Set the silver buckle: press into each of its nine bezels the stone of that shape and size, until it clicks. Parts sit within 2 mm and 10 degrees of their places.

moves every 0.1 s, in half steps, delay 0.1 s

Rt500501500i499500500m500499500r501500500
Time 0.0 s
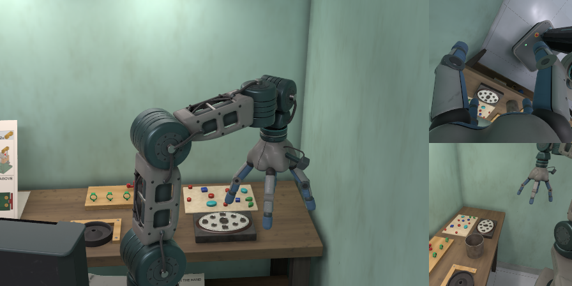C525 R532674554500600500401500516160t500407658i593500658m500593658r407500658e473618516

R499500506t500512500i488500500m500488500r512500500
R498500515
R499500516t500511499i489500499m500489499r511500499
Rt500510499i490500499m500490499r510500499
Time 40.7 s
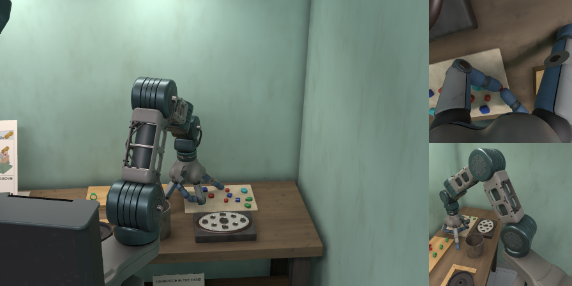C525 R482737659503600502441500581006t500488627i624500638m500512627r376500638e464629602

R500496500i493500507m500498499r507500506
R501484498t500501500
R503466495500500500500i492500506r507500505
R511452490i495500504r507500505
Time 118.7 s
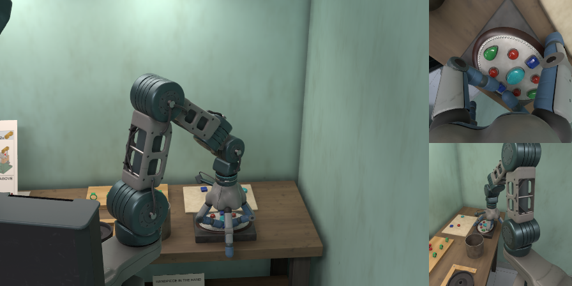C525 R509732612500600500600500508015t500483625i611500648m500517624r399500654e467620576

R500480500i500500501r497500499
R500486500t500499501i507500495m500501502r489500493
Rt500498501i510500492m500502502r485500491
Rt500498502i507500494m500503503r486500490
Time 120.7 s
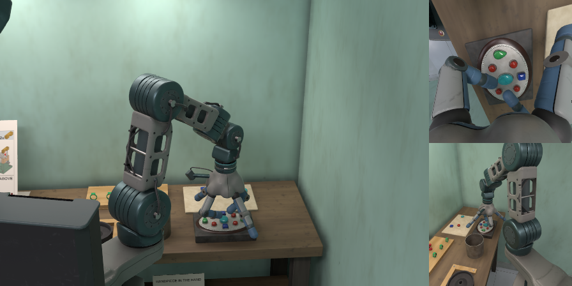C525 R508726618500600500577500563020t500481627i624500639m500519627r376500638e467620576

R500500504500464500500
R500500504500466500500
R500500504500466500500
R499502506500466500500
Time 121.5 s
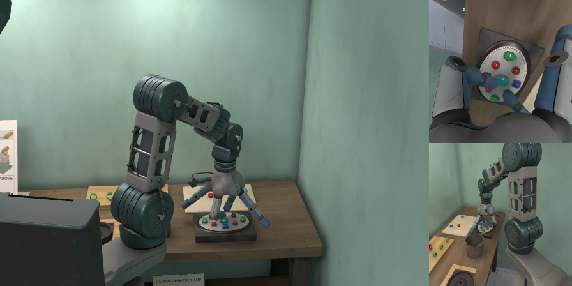C525 R508727620500600500540500592020t500481627i624500639m500519627r376500638e469620576

hold
hold
hold
R500504500501500498500
R500508500t500505500m500495500
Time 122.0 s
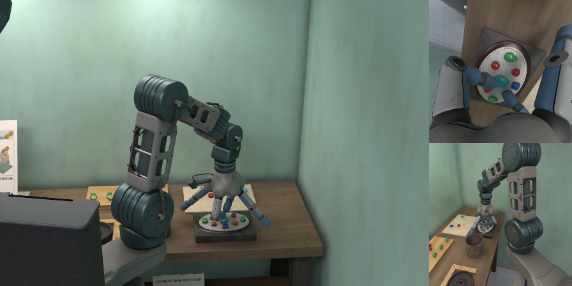C525 R508728620500600500536500593020t500481627i624500639m500519627r376500638e470620576

hold
Rt500505500m500495500
Rt500505500m500495500
Rt500505500m500495500
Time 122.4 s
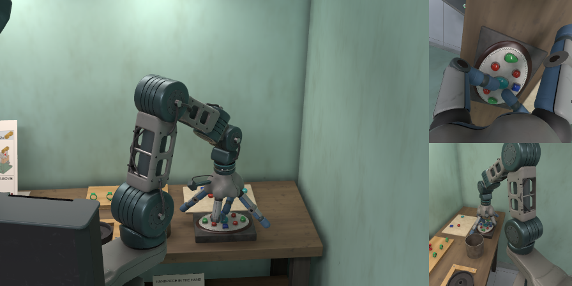C525 R508729620500600500536500593011t500485627i624500638m500515627r376500638e470620577

Rt500505500m500495500
Rt500505500m500495500
Rt500505500m500495500
Rt500501499m500499499
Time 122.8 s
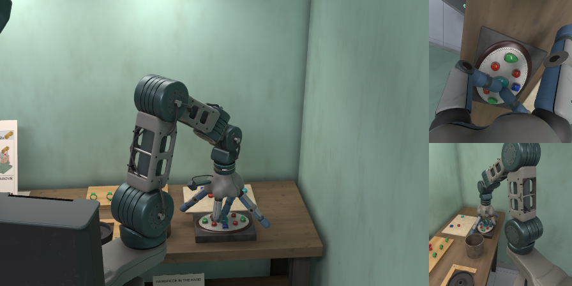C525 R508729620500600500536500593000t500491628i624500638m500510627r376500638e470620577

Rt500502498i498500502m500497498r502500502
Rt500502498i496500503r504500503
Ri495500504r505500504
Ri495500504r505500504
Ri493500505r507500505
R500506500t500501499i494500505m500498498r506500505
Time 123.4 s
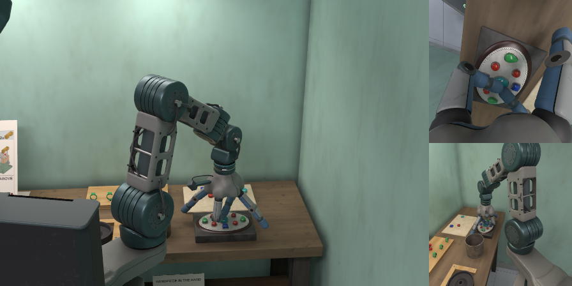C525 R508729620500600500536500593000t500493628i619500642m500508628r381500642e470620577

R500514500i494500504r506500504
R500516500
R500516500
R500518500t500502498m500495497
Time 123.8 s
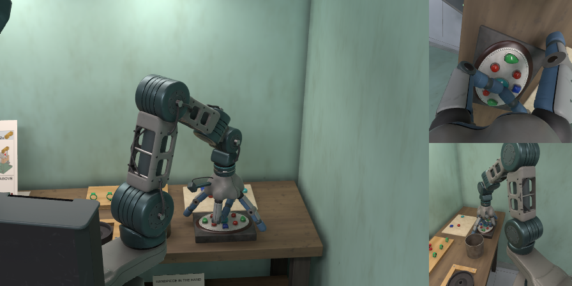C525 R508730620501600500536499593000t500493626i612500648m500508626r388500647e471621578

R498522499t500504497i497500502m500492494r503500502
R498524499t500505498i495500503m500492495r505500503
R499526497i494500504m500492496r506500504
R499524497499500502500i494500504r506500504
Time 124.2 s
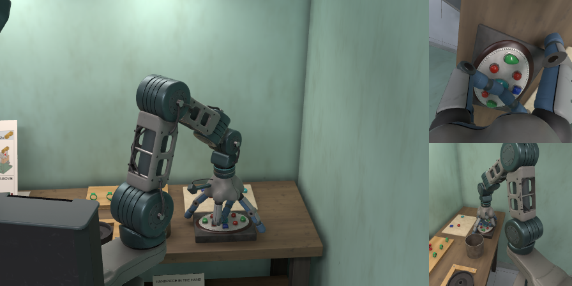C525 R508731621501600501536499593000t500494623i608500650m500507622r391500649e471621578

R499522497i494500504m500492498r506500503
R499516497i493500504r507500504
R499508497i492500504r507500504
R499502497r506500503
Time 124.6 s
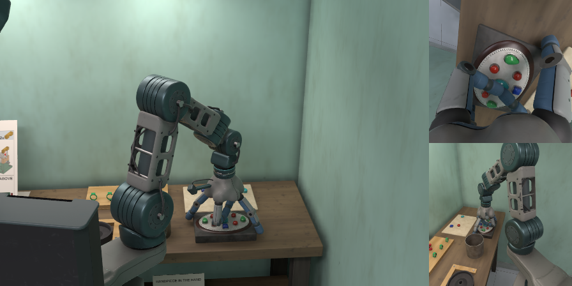C525 R508731621501600501536499593000t500494623i606500651m500507623r395500652e471621578

R499496497i493500504r507500504
R499486497t500504498i493500504m500492495
R498480499
R498484499
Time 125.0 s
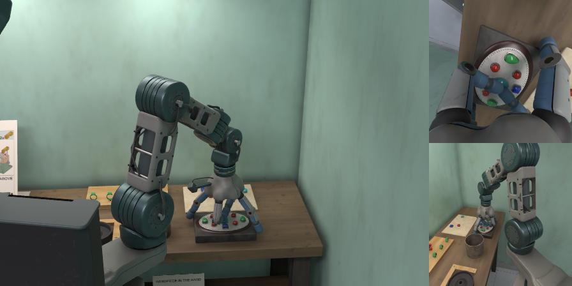C525 R508730620500600500535500594000t500494627i603500653m500507627r397500653e470621577

R500494500
hold
hold
R500488500i499500500r501500500
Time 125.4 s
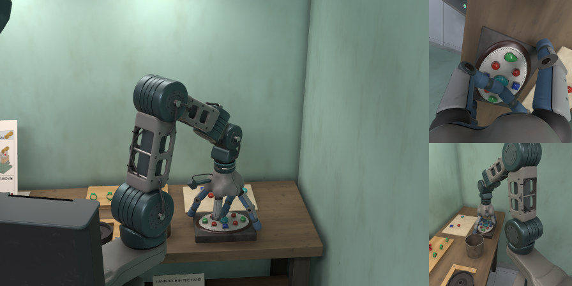C525 R508728620500600500536500593000t500494627i599500655m500507627r401500655e469620576

R500474500t500497499i504500498m500500497r496500498
R500454500t500484502i515500491m500516502r485500491
R500438500t500475505i521500486m500523503r481500488
R500426500t500480503i518500487m500522503r483500488
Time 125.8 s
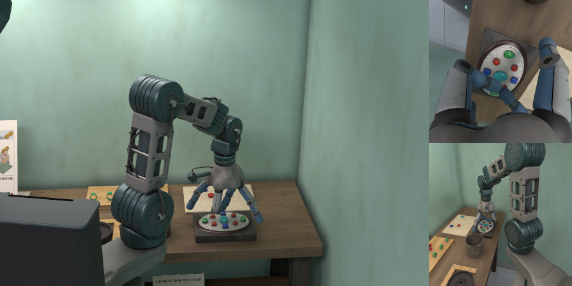C525 R508720620500600500536499593010t500485628i606500651m500514627r394500651e467619574

R500428500t500485502i513500490m500517502r487500490
R500444500t500494500m500509501r491500493
R500462500i504500497
R500480500t500499500i502500498
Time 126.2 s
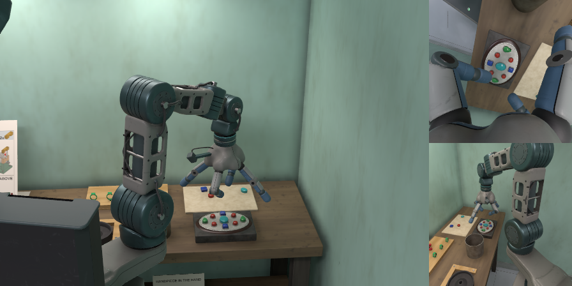C525 R508707620501600501536499593049t500466631i623500639m500534630r378500640e463618569

Rr499500499
hold
hold
hold
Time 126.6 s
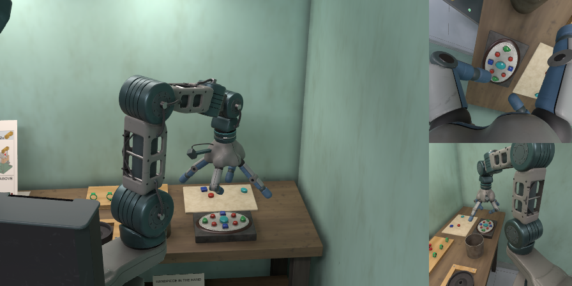C525 R508705620500600500536500593050t500466631i624500638m500535630r376500638e462618568

hold
hold
hold
hold
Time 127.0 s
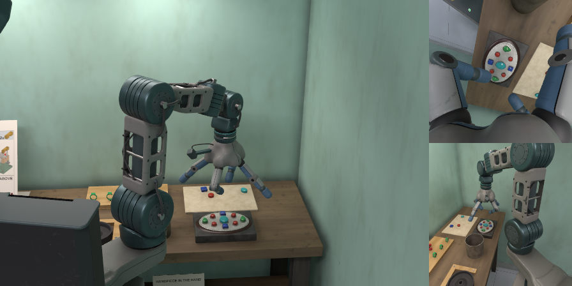C525 R508705620500600500536500593050t500466631i624500638m500535630r376500638e463618568

hold
hold
hold
hold
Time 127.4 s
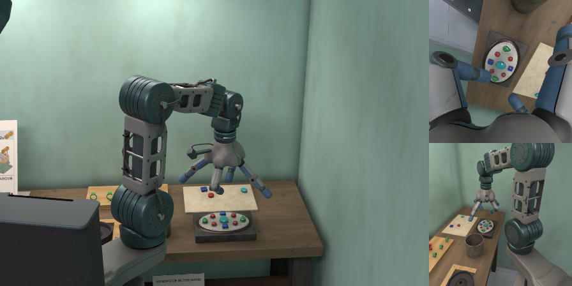C525 R508705620500600500536500593050t500466631i624500638m500535630r376500638e463618568

done
